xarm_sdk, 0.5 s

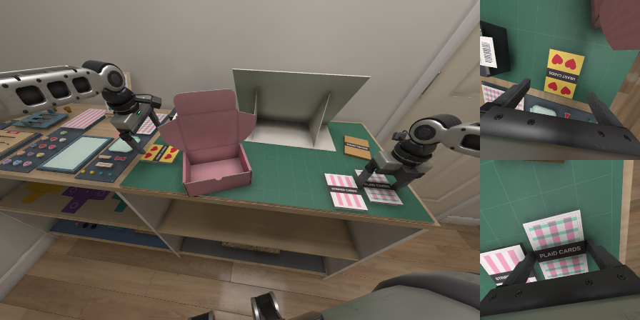R 309 -510 22, 0 1 -100, -37 -93 0, 98. L 620 176 105, 19 -8 -98, -90 39 -21, 110. Base. Head -14 45. Camera 119 -19 435, 69 -17 -71, -24 -97 0
right.set_servo_cartesian([308.8, -510.3, 21.5, -179.7, 0.2, -21.6])
right.set_gripper_position(757)
left.set_servo_cartesian([619.6, 175.8, 105.1, -168.0, 0.2, -113.2])
left.set_gripper_position(850)
base.move(0.0, 0.0, 0.0)
head.move(-13.6, 45.0)

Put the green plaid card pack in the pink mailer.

right.set_servo_cartesian([307.0, -509.9, 44.5, -179.7, 0.2, -21.5])
right.set_gripper_position(665)
left.set_servo_cartesian([619.9, 175.7, 104.9, -168.1, 0.2, -113.2])
head.move(-13.5, 45.0)
